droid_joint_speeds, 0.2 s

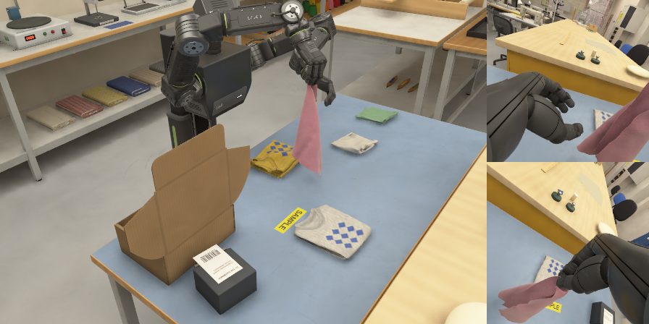R joints 147 17 -123 79 111 -75 62, 559 -85 386, 0 0 -100, 98 -20 0, 0, tips 12 33 105, 15 43 105, 3 42 106, -10 39 102, -23 40 92. L joints 120 45 -107 130 42 -55 154, 515 28 269, 36 -78 -52, -91 -42 -1, 25, tips 12 -21 104, 17 -58 105, 4 -58 105, -10 -59 102, -23 -60 92. Torso joints 617. Base. Camera 1186 -1118 882, -56 62 -55, 76 65 -4

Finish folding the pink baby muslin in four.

[0.01, -0.14, -0.06, -0.11, 0.01, -0.15, 0.29, 1.00, 0.000, 0.000, 0.000, 0.000, 0.000, 0.000, 0.000, 0.000, 0.000, 0.000, 0.000, 0.000, 0.000, 0.000, 0.000, 0.03, -0.26, 0.11, 0.00, 0.03, -0.43, 0.30, 0.70, 0.000, 0.000, 0.000, 0.000, 0.000, 0.000, 0.000, 0.000, 0.000, 0.000, 0.000, 0.000, 0.000, 0.000, 0.000, 0.000, 0.000, 0.000, 0.00]
